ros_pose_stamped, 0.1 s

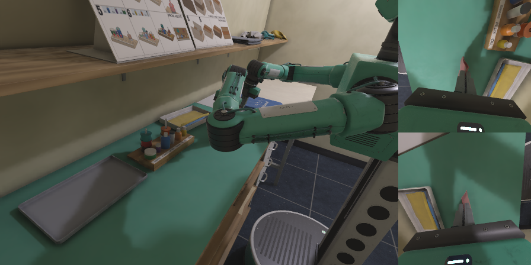R 542 -116 147, 16 0 -99, -98 7 -16, 2. L 560 104 147, 16 -1 -99, 98 -7 16, 2. Base. Camera 231 948 546, 40 -78 -48, -86 -50 10
right_pose: {position: {x: 0.5421, y: -0.1160, z: 0.1473}, orientation: {x: -0.679, y: 0.730, z: -0.057, w: 0.058}}
right_gripper: {position: 0.0025}
left_pose: {position: {x: 0.5603, y: 0.1041, z: 0.1471}, orientation: {x: 0.729, y: 0.679, z: 0.057, w: 0.059}}
left_gripper: {position: 0.0025}
base: {forward: 0.0000, left: 0.0000, turn_left: 0.000}

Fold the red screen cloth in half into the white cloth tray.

right_pose: {position: {x: 0.5709, y: -0.1200, z: 0.1487}, orientation: {x: -0.668, y: 0.730, z: -0.103, w: 0.101}}
right_gripper: {position: 0.0000}
left_pose: {position: {x: 0.5933, y: 0.0999, z: 0.1486}, orientation: {x: 0.729, y: 0.669, z: 0.097, w: 0.106}}
left_gripper: {position: 0.0000}
